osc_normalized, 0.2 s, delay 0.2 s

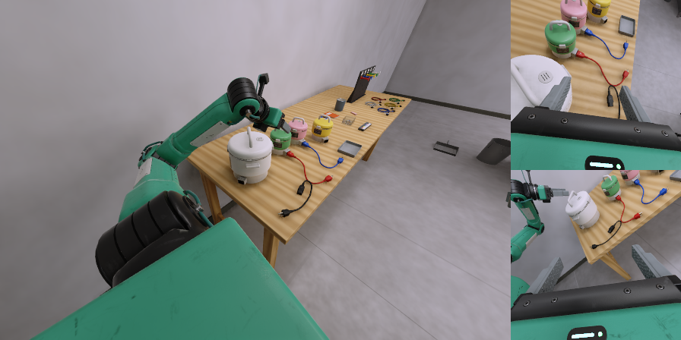R 578 -65 1157, -1 90 -43, 90 -18 -40, 110. L 510 459 1109, 75 13 -65, 23 -97 7, 78. Camera 106 68 1388, 47 60 -65, 79 -62 0

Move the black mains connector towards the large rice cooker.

[0.000, 0.000, 0.000, 0.000, 0.000, 0.000, -1.00, 0.069, -0.122, -0.226, -0.021, 0.140, 0.054, -0.22]
